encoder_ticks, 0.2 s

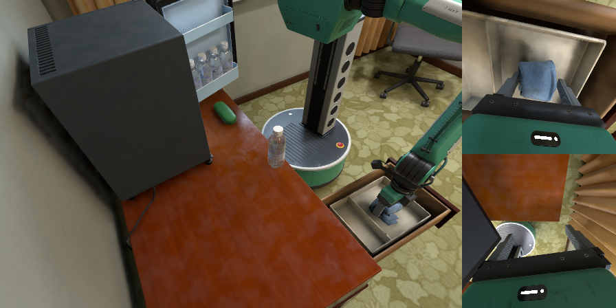R joints 78 79 -70 117 91 -98 38, 471 -430 989, 0 0 -100, 0 -100 0, 110. L joints 80 82 -121 84 93 -50 -100, 421 659 690, 0 0 -100, -98 20 0, 80. Torso joints 601. Base. Camera 1049 725 1498, -36 -56 -75, -78 62 -9
2931,2943,1250,3376,3087,934,2476,110,2961,2986,674,3008,3106,1483,908,80,601,0,0,2048

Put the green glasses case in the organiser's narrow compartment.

2931,2944,1250,3376,3087,934,2476,110,2993,3024,704,3045,3083,1423,914,83,601,0,0,2048
